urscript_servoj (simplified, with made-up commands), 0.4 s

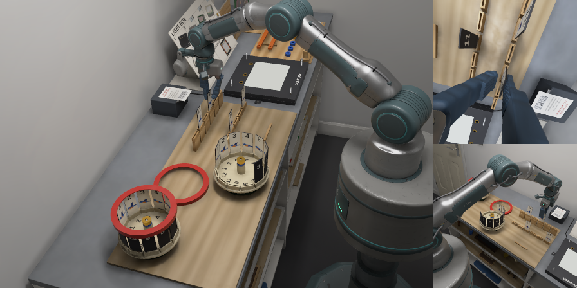R joints 39 57 63 0 60 69, 586 -443 140, 0 1 -100, 95 -30 0, 16. Torso joints 260. Base. Camera 455 1032 1175, 6 -75 -65, -100 -2 -7
servoj([0.6751, 0.9990, 1.0910, 0.0045, 1.0530, 1.2002])
rq_move(210)
set_torso([0.260])
set_base([0.000, 0.000, 0.0000])

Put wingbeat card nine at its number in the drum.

rq_move(255)
